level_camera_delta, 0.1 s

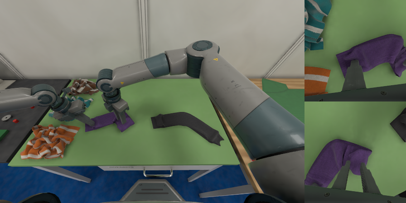R -166 520 334, 0 100 -1, 77 0 -64, 30. L -340 554 331, 30 95 9, 92 -31 23, 0. Base. Head 0 48. Camera 1373, 0 75 67, 100 0 0

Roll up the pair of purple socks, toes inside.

R502512499501499500500 L500502500500500500500 B500500500
